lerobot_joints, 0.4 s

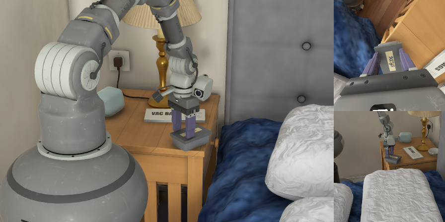R joints 17 59 -4 97 9 24 14, 505 -170 677, 1 0 -100, 66 75 0, 54. Torso joints 53. Camera -1023 -426 1452, 89 18 -42, 19 -98 -1
{"j1.pos": 16.5, "j2.pos": 59.3, "j3.pos": -4.2, "j4.pos": 96.8, "j5.pos": 9.1, "j6.pos": 23.8, "j7.pos": 14.4, "grip.pos": 58, "t1.pos": 52.6}

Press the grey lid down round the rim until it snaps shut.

{"j1.pos": 16.8, "j2.pos": 62.7, "j3.pos": -3.7, "j4.pos": 95.4, "j5.pos": 9.4, "j6.pos": 22.3, "j7.pos": 14.2, "grip.pos": 58, "t1.pos": 52.2}
